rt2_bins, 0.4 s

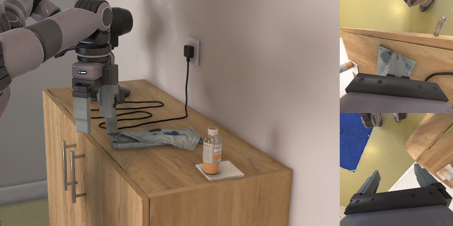R 399 57 217, 0 0 -100, 0 100 0, 94. L 242 478 31, 30 -40 -87, -52 69 -50, 2. Camera 888 -924 584, -30 90 -31, 95 32 2

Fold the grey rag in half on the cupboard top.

0 128 128 128 128 128 128 0 118 135 119 128 128 116 201
